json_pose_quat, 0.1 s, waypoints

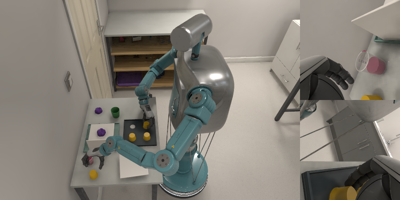R 293 12 29, 21 24 -95, -53 85 10, 45, tips 15 15 125, 21 75 126, 4 75 125. L 588 317 79, 19 31 -93, -95 29 -9, 57, tips 15 -11 125, 21 -83 126, 4 -82 126. Base. Camera 311 892 1118, -3 -71 -70, -100 5 -1
{"right": {"position": [0.293, 0.012, 0.029], "rotation": [0.136, -0.264, 0.951, 0.088], "gripper": 0.045, "thumb": [0.015, 0.015, 0.125], "index": [0.021, 0.075, 0.126], "middle": [0.004, 0.075, 0.125]}, "left": {"position": [0.588, 0.317, 0.079], "rotation": [0.170, -0.591, 0.786, 0.069], "gripper": 0.057, "thumb": [0.015, -0.011, 0.125], "index": [0.021, -0.083, 0.126], "middle": [0.004, -0.082, 0.126]}, "base": [0.000, 0.000, 0.000]}

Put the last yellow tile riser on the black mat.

{"right": {"rotation": [0.141, -0.263, 0.950, 0.092], "gripper": 0.053, "thumb": [0.015, 0.012, 0.125], "index": [0.021, 0.081, 0.126], "middle": [0.004, 0.080, 0.125]}, "left": {"rotation": [0.168, -0.596, 0.782, 0.064], "thumb": [0.015, -0.010, 0.125], "middle": [0.004, -0.083, 0.126]}}
